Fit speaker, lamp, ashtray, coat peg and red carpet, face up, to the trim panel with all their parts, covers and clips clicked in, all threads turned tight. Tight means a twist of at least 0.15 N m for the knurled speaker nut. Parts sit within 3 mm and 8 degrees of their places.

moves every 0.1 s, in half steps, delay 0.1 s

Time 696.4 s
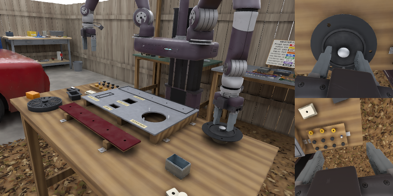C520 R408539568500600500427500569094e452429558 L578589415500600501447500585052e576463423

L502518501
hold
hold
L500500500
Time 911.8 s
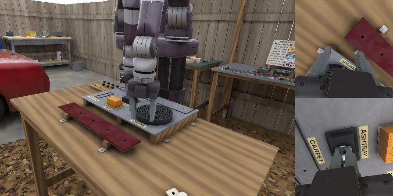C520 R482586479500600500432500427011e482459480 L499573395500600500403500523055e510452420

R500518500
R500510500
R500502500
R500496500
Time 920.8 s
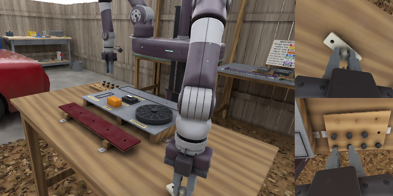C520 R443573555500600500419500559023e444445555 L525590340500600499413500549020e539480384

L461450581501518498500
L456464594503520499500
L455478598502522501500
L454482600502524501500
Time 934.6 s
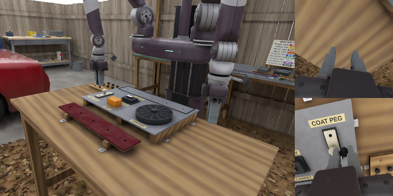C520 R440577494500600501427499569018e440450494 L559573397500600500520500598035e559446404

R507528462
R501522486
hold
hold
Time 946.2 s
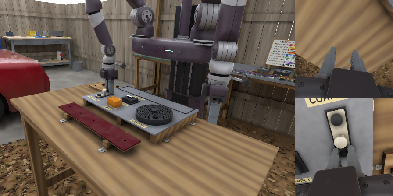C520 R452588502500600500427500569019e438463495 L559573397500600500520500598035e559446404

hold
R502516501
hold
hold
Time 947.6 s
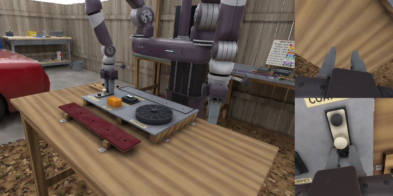C520 R452588502500600500427500569055e438463495 L559573397500600500520500598035e559446404

R500498500500500500540
hold
R501498503
R499496502
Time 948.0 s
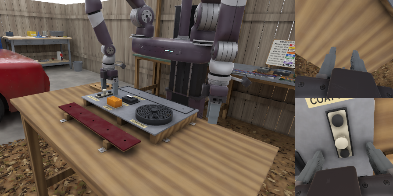C520 R452588501500600501427500569094e438462495 L559573397500600500520500598035e559446404

R492482493
R484464481500498500500
R478448459500490500500
R475444443500480500500
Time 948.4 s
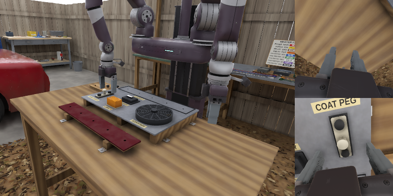C520 R449581497500600501425500567094e442454493 L559573397500600500520500598035e559446404

R483458435498470499500
R493476437498464499500
R496488438500460500500
R499496442500462500500
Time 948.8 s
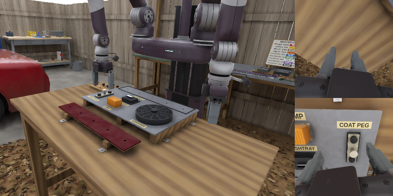C520 R447575483500600500411500546094e449448485 L559573397500600500520500598035e559446404

R502498445500462500500e514502458 Le499500502
R502498445498462499500
R502498445498462499500
R502498447500462500500
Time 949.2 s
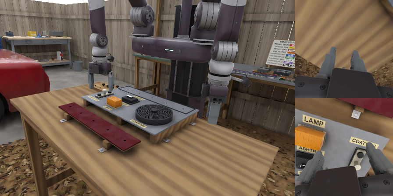C520 R447575470500600500402500520094e452448477 L559573397500600500520500598035e559446404

R502498447500462500500
R502498445497462501500
R503498443497462501500
R502498445498462499500
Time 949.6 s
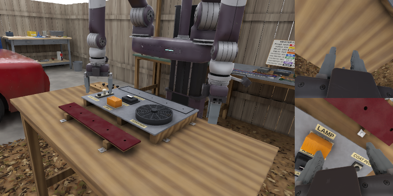C520 R447574458500600500400500491094e456449471 L559573397500600500520500598035e559446404

R502498445500462500500
R501498444500464500500
R502498445498464499500
R502498445498462499500
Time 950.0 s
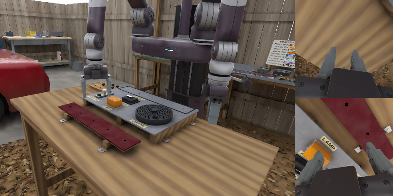C520 R448574446500600501407500464094e460451466 L559573397500600500520500598035e559446404

R501496444498462499500
R502498447500462500500
R501506444500462500500
R502520447498464499500
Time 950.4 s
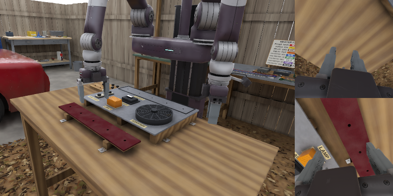C520 R448575434500600501421501439094e462455461 L559573397500600500520500598035e559446404

R502546458498472499500
R501568470497480501500
R501566487497490501500
R501550498
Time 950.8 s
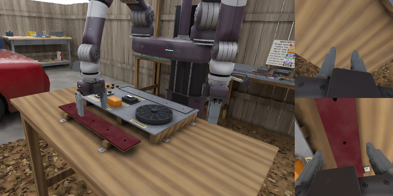C520 R449587426500600501431500427094e462467456 L559573397500600500520500598035e559446404

R499528502
hold
R500498504500500500500
hold
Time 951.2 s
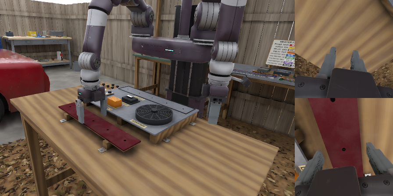C520 R449590426500600500431500427094e462470455 L559573397500600500520500598035e559446404

hold
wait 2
R499498504
hold
hold
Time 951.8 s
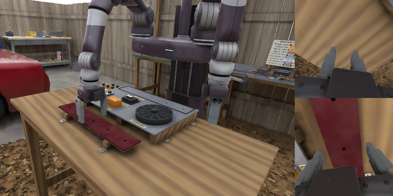C520 R449590427500600500431500427094e462470455 L559573397500600500520500598035e559446404

R500500504
hold
hold
R499506502
R499514502
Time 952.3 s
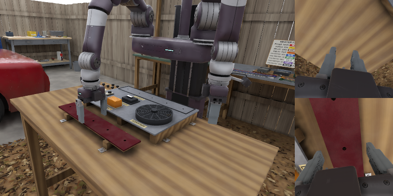C520 R449591427500600500431500427094e461471455 L559573397500600500520500598035e559446404

R499518502
R501516503
R501508503
hold
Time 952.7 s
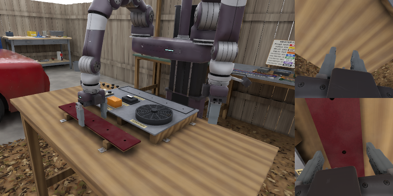C520 R449594427500600500431500427094e461474454 L559573397500600500520500598035e559446404

hold
R499498502500500500460
R499500502500500500460
R499500502500500500460
R501500503500500500490
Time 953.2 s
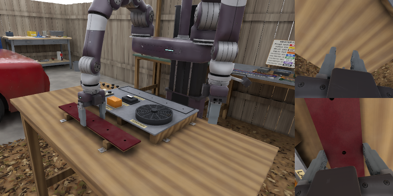C520 R449594427500600500431500427080e461474454 L559573397500600500520500598035e559446404

R501496503500500500490
R501476503498500499490
R499448502
R499422502500500500500
R500410504
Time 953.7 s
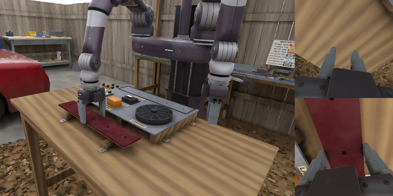C520 R449588427500600500431500427080e462466456 L559573397500600500520500598035e559446404

R501422503
R499442502
R499468502
R499488502
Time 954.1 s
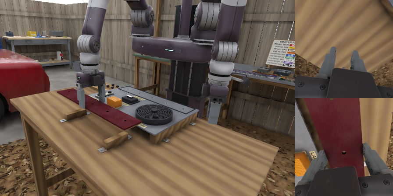C520 R449573427500600500431500427080e464456459 L559573397500600500520500598035e559446404

hold
hold
B499500500
B493502500
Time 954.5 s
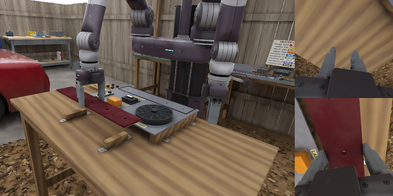C520 R449573427500600500431500427080e464456459 L559573397500600500520500598035e559446404

B481504500
B467507500
B455510500
B446512500
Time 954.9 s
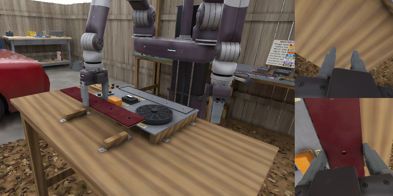C520 R456574432501600500431501427080e474455467 L566573402501600500520499598035e570446412

B441513499
B440513499
B442513500
B446512500
